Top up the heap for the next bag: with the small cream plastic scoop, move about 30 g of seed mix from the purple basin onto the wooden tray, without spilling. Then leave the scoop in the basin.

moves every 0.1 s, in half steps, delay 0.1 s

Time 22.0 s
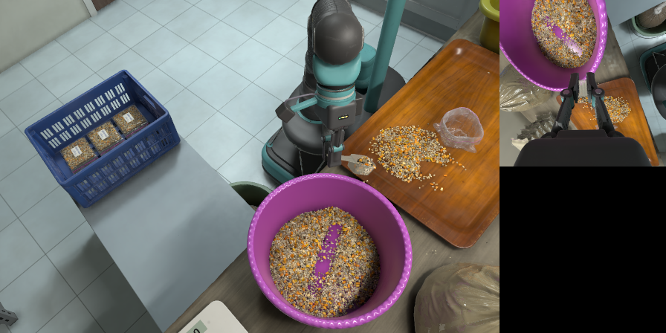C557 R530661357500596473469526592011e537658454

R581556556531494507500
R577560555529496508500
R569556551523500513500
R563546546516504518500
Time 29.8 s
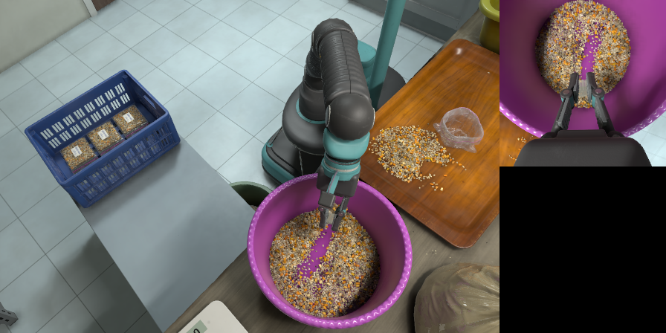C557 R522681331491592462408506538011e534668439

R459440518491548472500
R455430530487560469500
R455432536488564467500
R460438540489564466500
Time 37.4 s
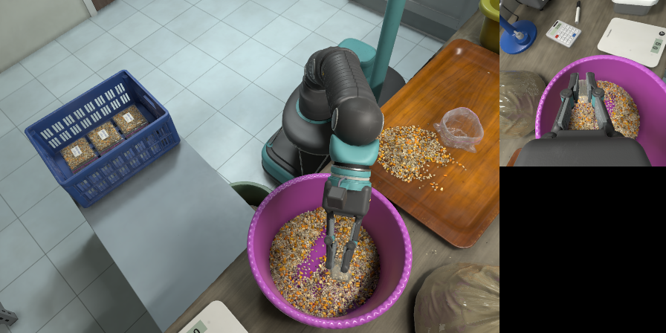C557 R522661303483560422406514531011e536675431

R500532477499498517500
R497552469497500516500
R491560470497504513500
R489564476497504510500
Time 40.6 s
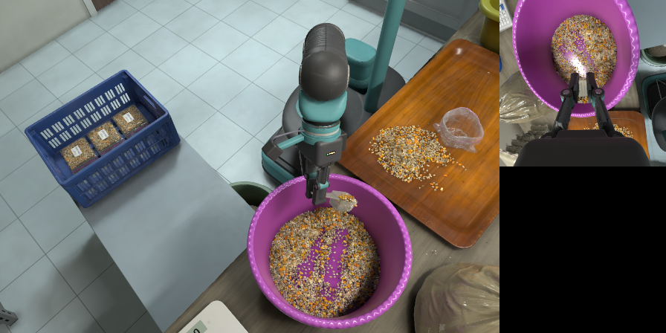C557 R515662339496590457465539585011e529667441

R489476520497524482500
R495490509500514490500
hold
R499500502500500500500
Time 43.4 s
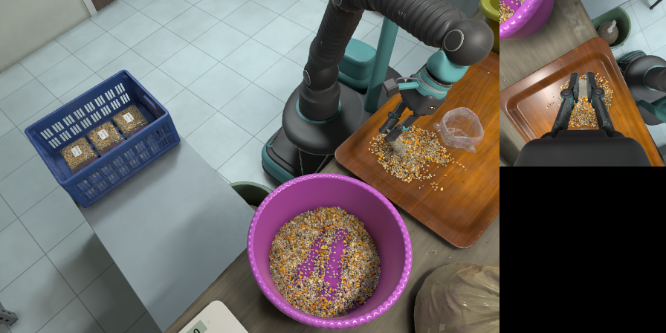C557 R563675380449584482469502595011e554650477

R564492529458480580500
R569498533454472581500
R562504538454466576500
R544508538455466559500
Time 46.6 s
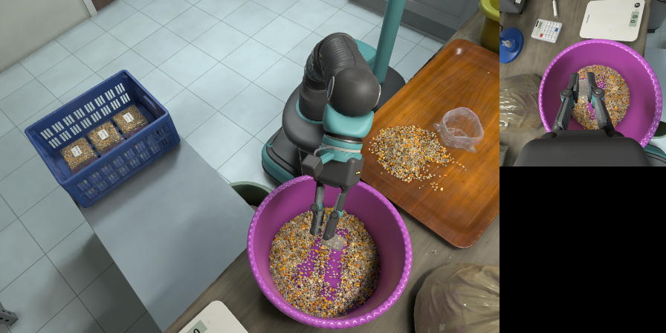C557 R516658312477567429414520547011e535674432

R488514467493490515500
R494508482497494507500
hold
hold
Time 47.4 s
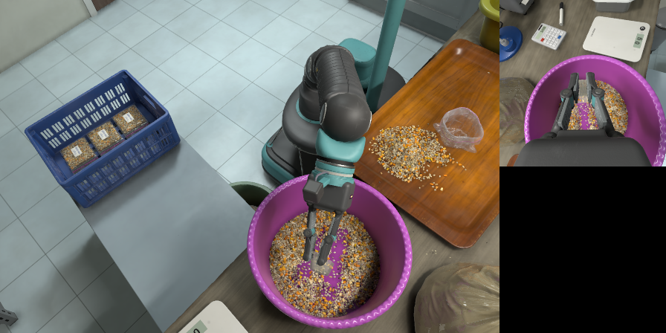C557 R513661306476562426410514541011e534675431

R498534477500500518500
R492554468499502517500
R486560470497504513500
R486564476496504512500
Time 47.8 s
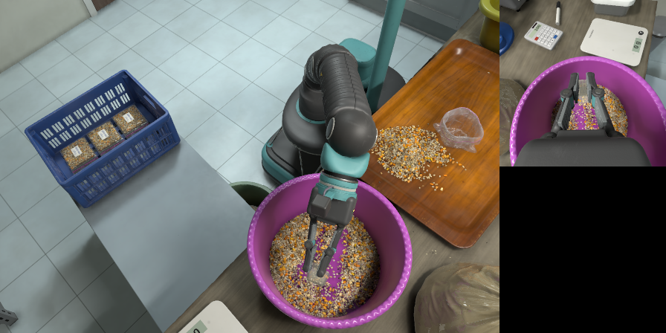C557 R512669301469560426409505542011e536674432

R493556489495502509500
R504542511495500506500
R515530533496500505500
R531514564499498502500
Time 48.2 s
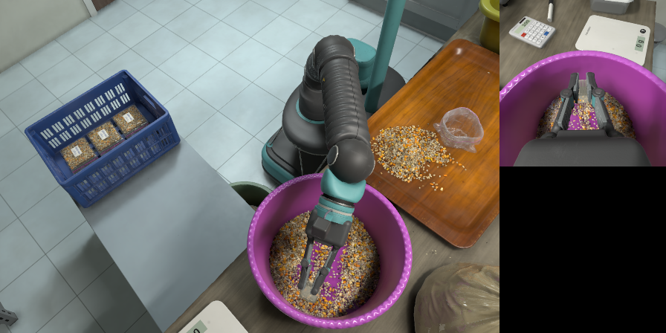C557 R512681300464555424410500543011e537667441

R540506587503496500500
R545500601504496498500
R545502601507496495500
R543502597509498495500
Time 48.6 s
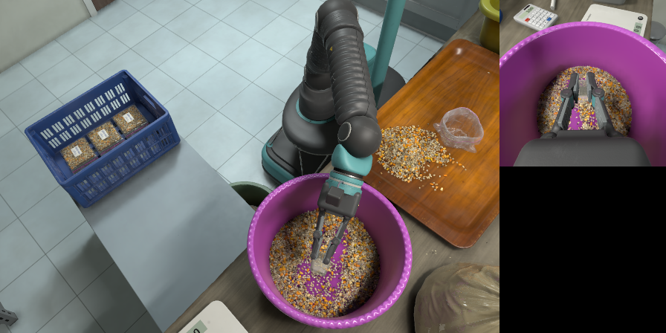C557 R520682319466555423408500540011e540654462

R538502590509498495500
R533500568510496498500
R523500545511496499500
R512502517517500498500
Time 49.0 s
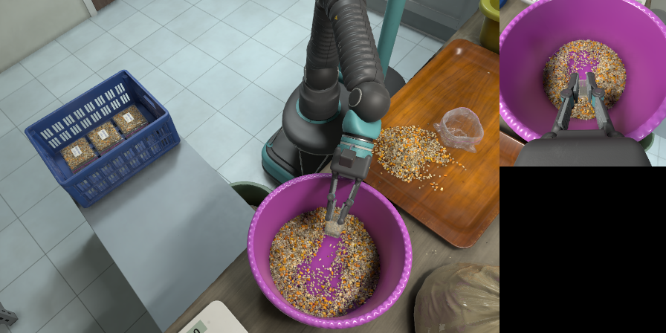C557 R528682335470560426408500538011e541649475

R501500498522502495500
R494504485529504490500
R490504481531504487500
R489506478534504484500
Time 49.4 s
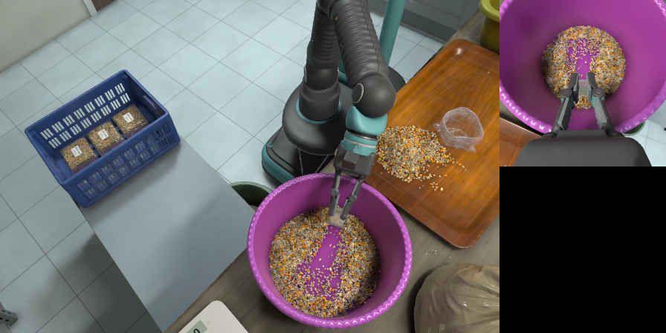C557 R528682335472573438408498539011e541653464

R486508479535502482500
R485506480532502480500
R483500486526506477500
R479486494516512477500
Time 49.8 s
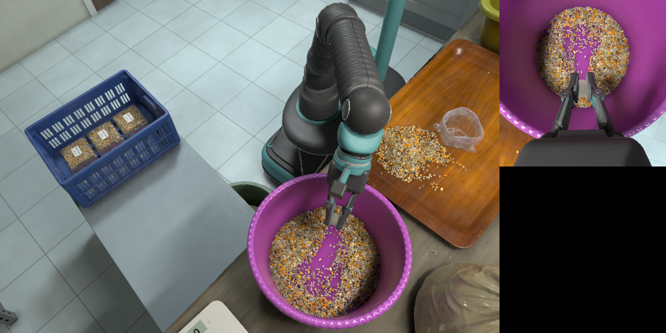C557 R525683331483589459409502541011e538664444

R473472501506522477500
R466452513497534475500
R460440521490544474500
R458430530487554471500
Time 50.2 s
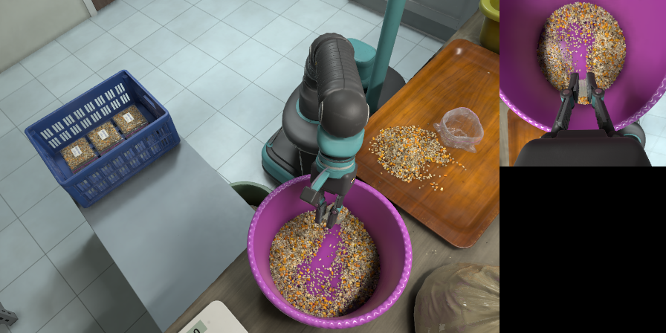C557 R519676332492593463420516558011e532670436

R459432534485558467500
R464440538488558467500
R472448541492552468500
R480466530496542473500
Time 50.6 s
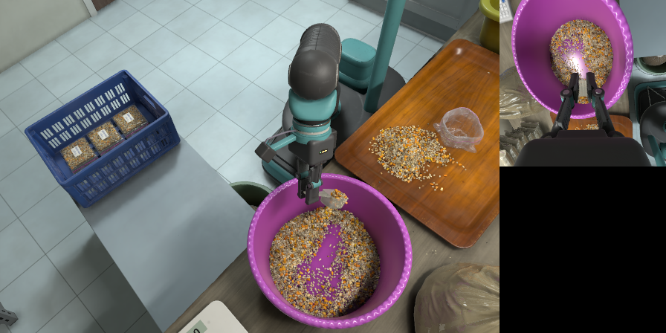C557 R511662340497590457457538582011e527668440

R487480523496532479500
R494490513499518489500
hold
hold
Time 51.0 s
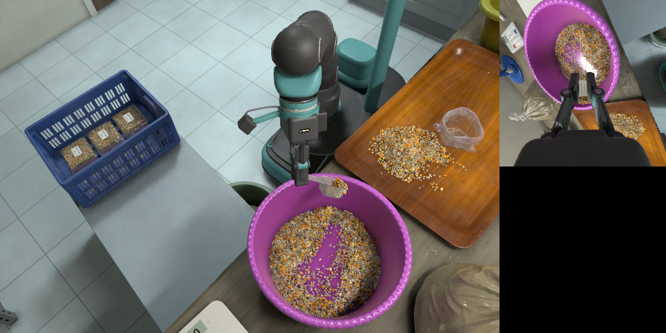C557 R509658344500589455479544587011e526666443

hold
hold
hold
R500500500
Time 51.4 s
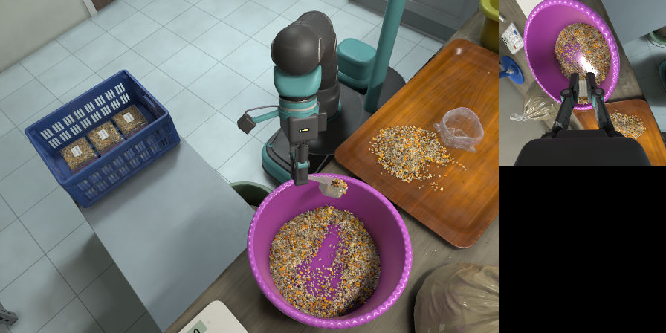C557 R509658344500590456479543588011e526666443

hold
hold
hold
hold
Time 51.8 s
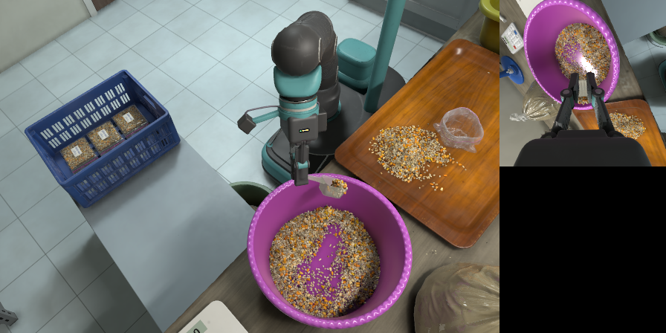C557 R509658344500590456479543588011e526666443

R516498513504498498500
R534498525508494499500
R552498534512492502500
R562502540516490503500
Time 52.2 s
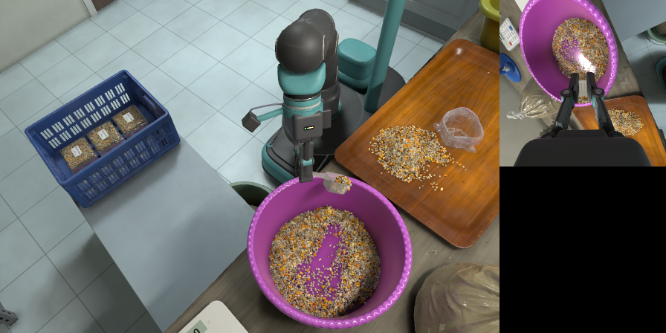C557 R514658347501591459476540589011e529663446

R572510548520490504500
R576520552523490503500
R581534556526490503500
R581544556529490503500
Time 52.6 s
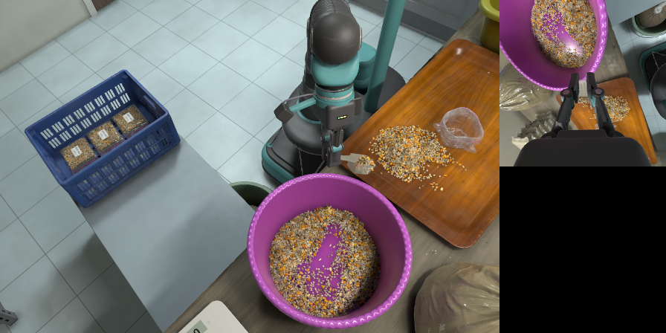C557 R529661357501596473469526591011e536658454

R581552553529494506500
R576554552526496509500
R571550550523500513500
R563540546516504518500
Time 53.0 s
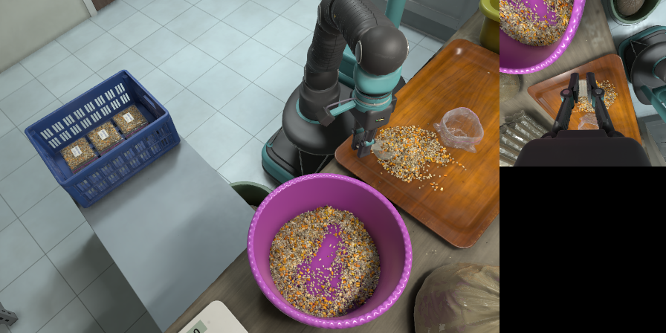C557 R546672369496600493464505593011e544655461

R552526540507506526500
R543508535496506533500
R539494529487506538500
R535486523477506544500
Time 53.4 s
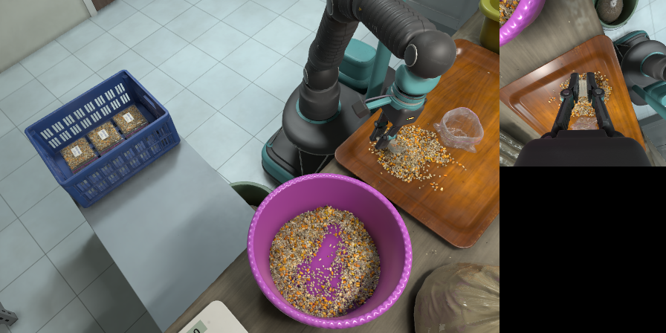C557 R557677377475597496468496595011e550652469

R536484522472500550500
R542484521470496558500
R555488521466488570500
R564492523463480581500
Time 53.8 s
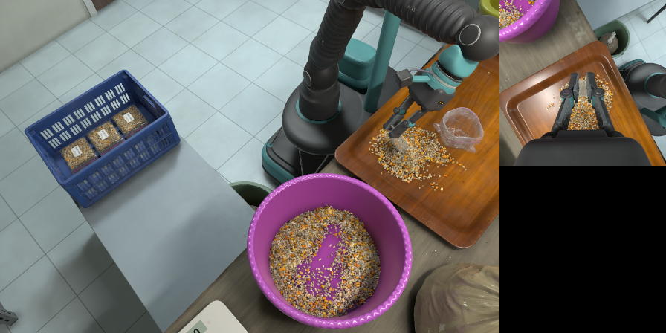C557 R566674381439576477468503595011e556650478

R568498527462472582500
R566504530461466579500
R550508533464466563500
R533510532468470546500
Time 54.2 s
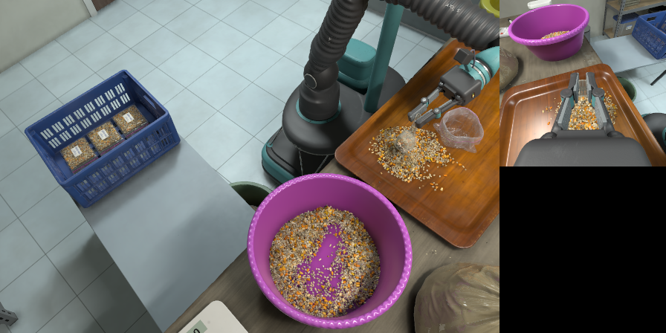C557 R580674388418521446446503584011e559649486

R514504527473478527500
R504500521478484511500
R500492516482492503500
R502488510486500504500
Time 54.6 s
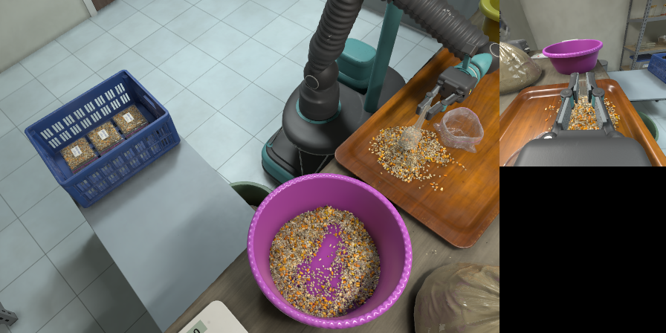C557 R583675393426496432432508573011e555647491

R503486503492508506500
R501480496495512503500
R487470484500520487500
R471458476502528468500
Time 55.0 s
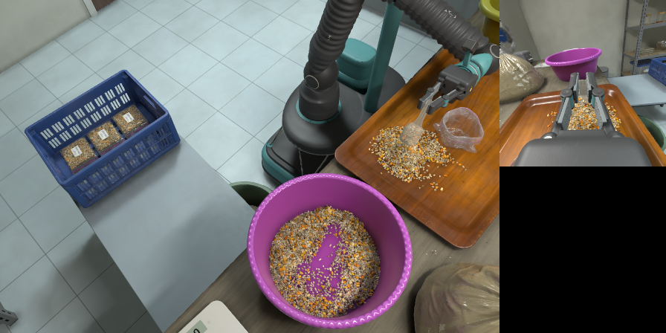C557 R584671393422490438437511577011e558648488

R448452468502534450500
R433450461501536439500
R419454457497536431500
R413460452494534428500
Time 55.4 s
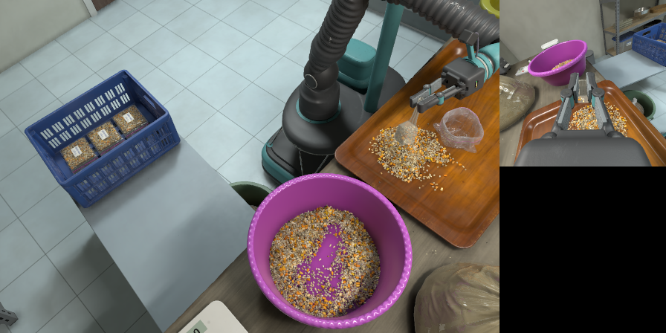C557 R572661386412525459467529590011e559650480

R408466448489532432500
R408472446485530436500
R412478444481528444500
R419482442479526452500
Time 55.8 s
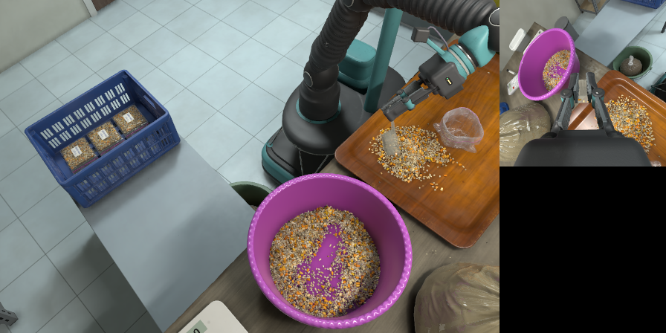C557 R552654374427564475508544590011e555653468

R426492439478524461500
R430500440477524465500
R436510443480522468500
R443520443481522472500
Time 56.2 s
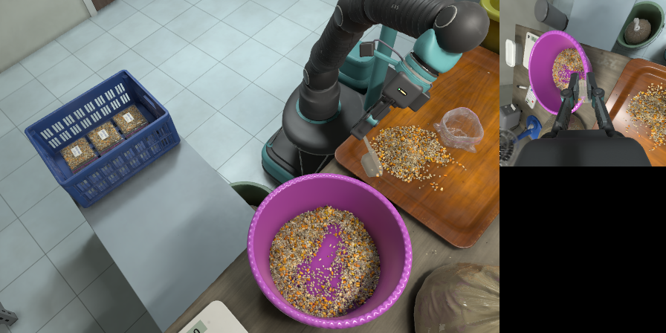C557 R536653362444579476538550578011e550659454

R449530446483524473500
R453534447485522475500
R458536450486522476500
R463538454486520479500
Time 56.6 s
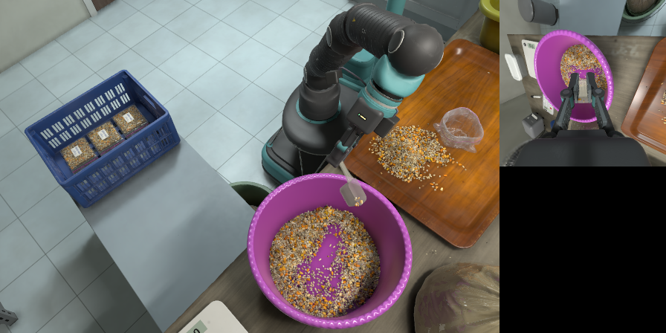C557 R525660350457586474560549563011e544665443

R469536459490518481500
R475530467491516485500
R481524472493512489500
R487516481494508492500
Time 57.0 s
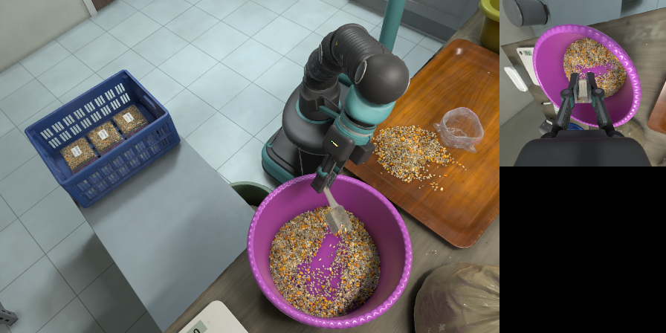C557 R519667342464590473574545551011e540670436

R492508491497504495500
hold
hold
R500500500
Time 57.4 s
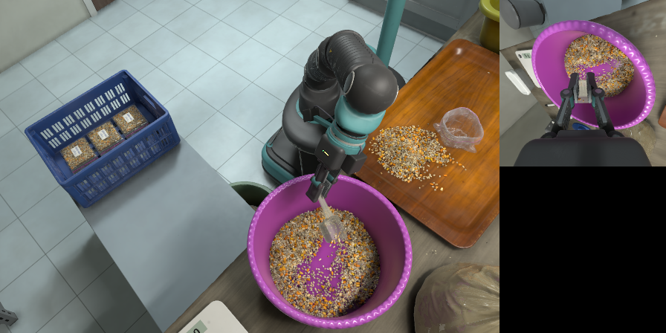C557 R518669340467590472576543548011e539671436

hold
hold
R498512499501502493500
R493528497501504483500
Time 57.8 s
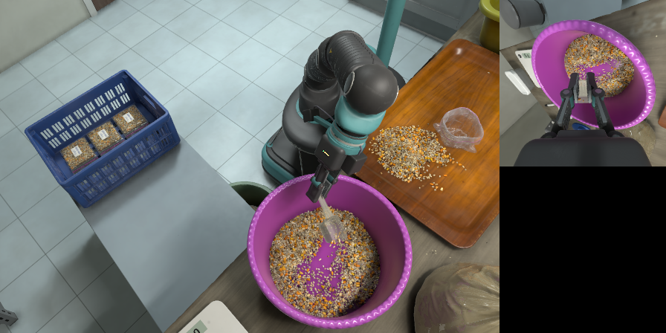C557 R518669340467590472577543548011e538671436

R489544494503504474500
R488554493506502471500
R489562491507504469500
R491564492505506468500
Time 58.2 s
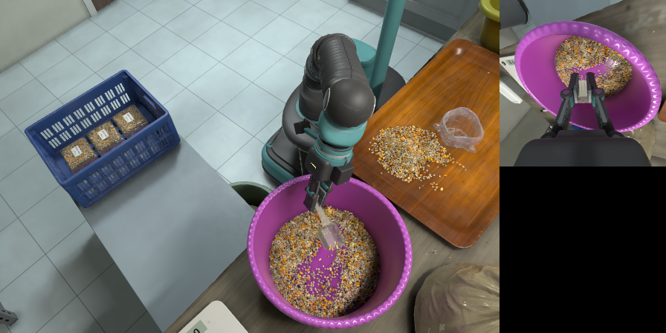C557 R516679338484596476584526547011e533671436

R492560494504504470500
R493552497501504473500
R497542497500504477500
R497530500501504480500
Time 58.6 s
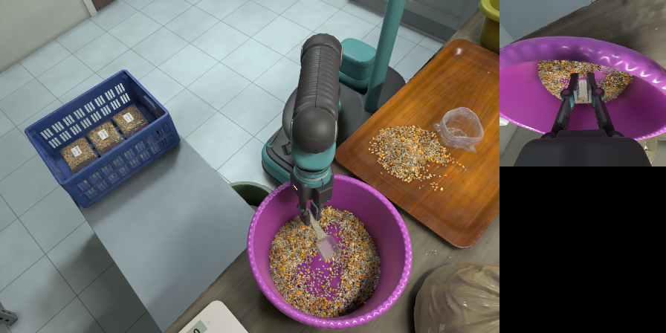C557 R514692337503598478590507544011e528669438

R498520499500502484500
R497514500499502489500
R502508501
hold
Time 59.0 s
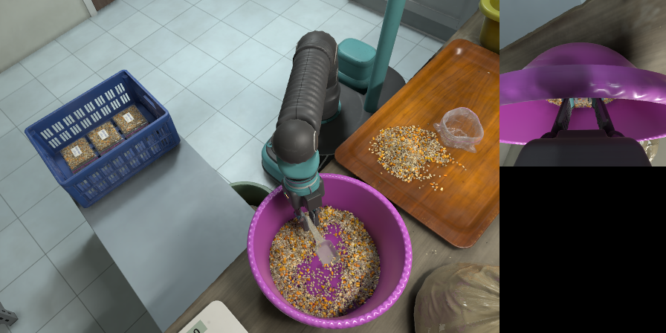C557 R514696337513597478591497542011e526669440

R500500500500500500500
hold
hold
hold
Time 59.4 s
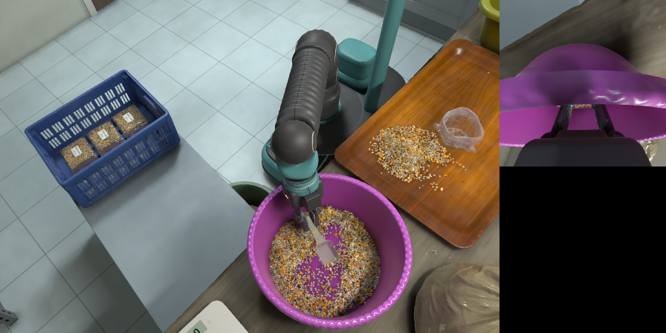C557 R514696337513597478591497542011e526669440

hold
hold
R500500500500500500515
hold
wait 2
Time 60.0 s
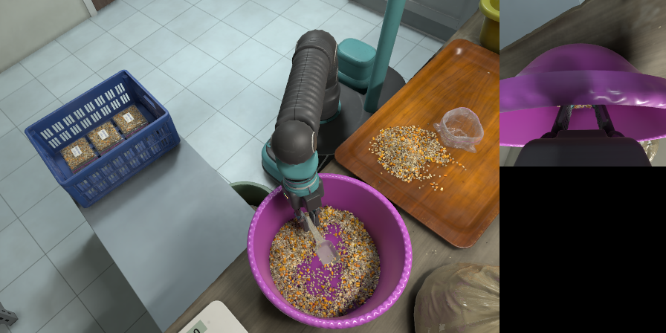C557 R514696337513597478591497542011e526669439

hold
hold
R499494502
R500484503497500500500
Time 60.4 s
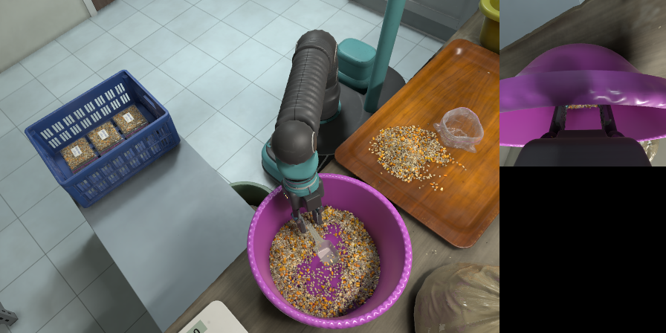C557 R514696337513597478591497542026e526669439

R500472503494500501500
R502458507493502499500
R501450511493502499500
R503442518492502501500
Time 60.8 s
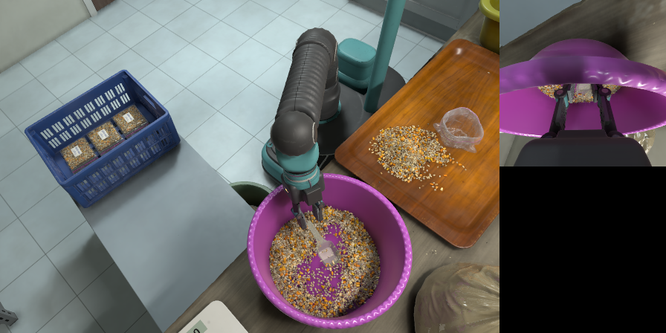C557 R514689338513596474591499542026e526667441

R504438524492502501500
R503434531493502499500
R503430538494502498522
R505426545494502498500
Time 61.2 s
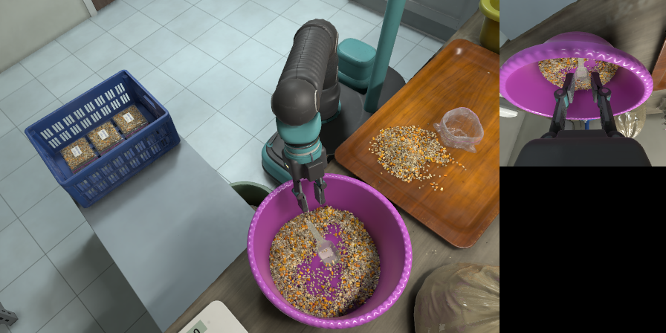C557 R515676343513594469591501540026e527664447

R506428549494502498540
R508432548495502496540
R506440543495502496540
R505456535497500497540
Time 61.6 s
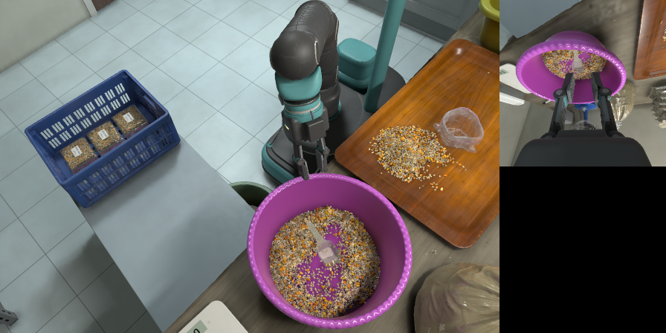C557 R516660353514592464592501539040e527660453

R504470527498500499540
R501488511498500499529
hold
hold
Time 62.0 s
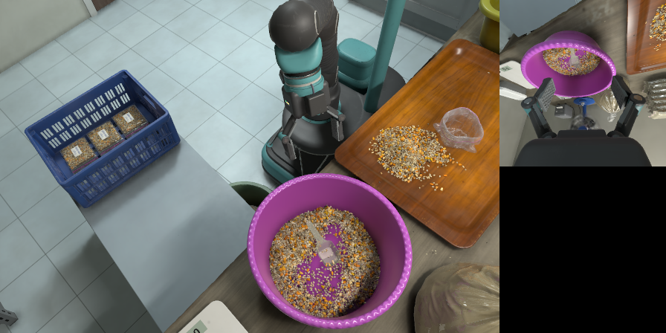C557 R517655358515592463592501539096e528658456

hold
hold
hold
hold
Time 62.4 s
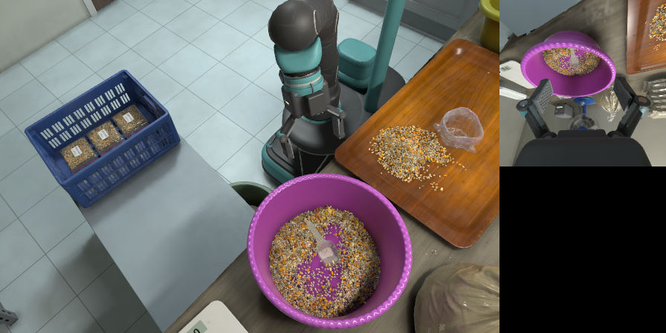C557 R517655358515592463592501539096e528658456

hold
hold
hold
hold
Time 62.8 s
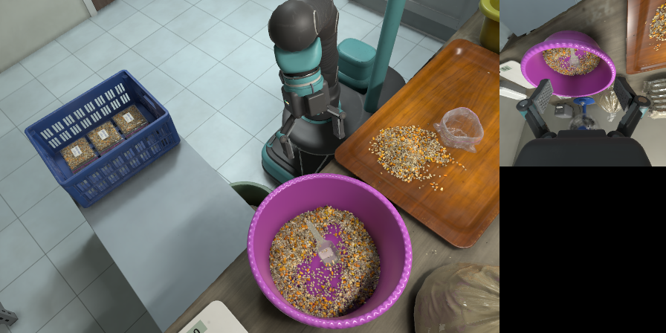C557 R517655358515592463592501539096e528658456

done
